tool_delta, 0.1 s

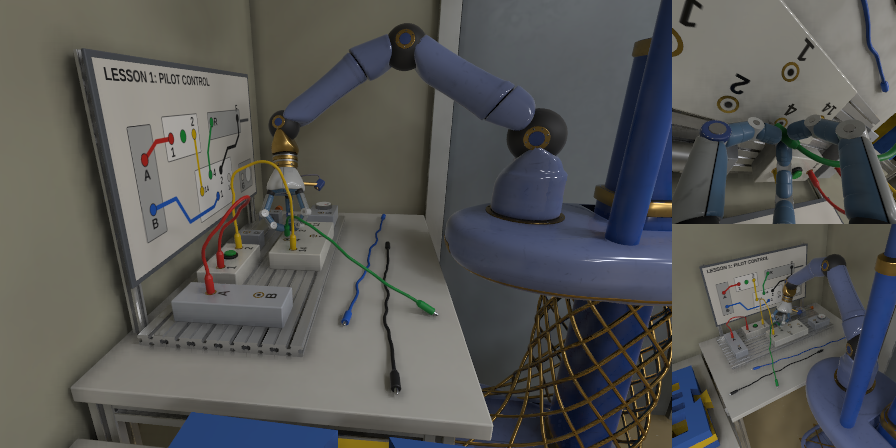R -116 299 827, 3 93 -38, -2 -37 -93, 10, tips 0 -12 128, 13 6 132, -12 7 132. Base. Camera 378, 0 32 95, 100 1 0

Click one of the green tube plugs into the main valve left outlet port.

R499498500501500500490t500501501i488496492m510494493 B500500500
